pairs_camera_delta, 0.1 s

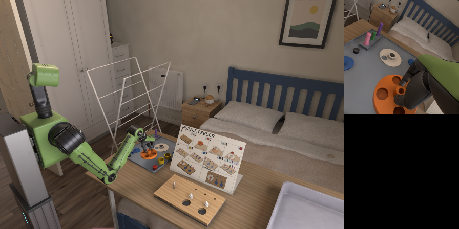R -158 232 1557, -1 89 46, 66 -33 67, 10, tips 15 30 124, 15 65 125, 6 45 63, -10 43 56. Base. Camera 995, -2 -90 -44

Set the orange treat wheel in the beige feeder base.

position x=+15 y=-3 z=-23 rotation rx=+0.9 ry=+5.5 rz=+3.5 grip=-10 thumb thumb_x=+2 thumb_y=+20 thumb_z=-7 index index_x=+3 index_y=-20 index_z=-7 middle middle_x=+0 middle_y=+0 middle_z=+0 ring ring_x=+0 ring_y=+0 ring_z=+0
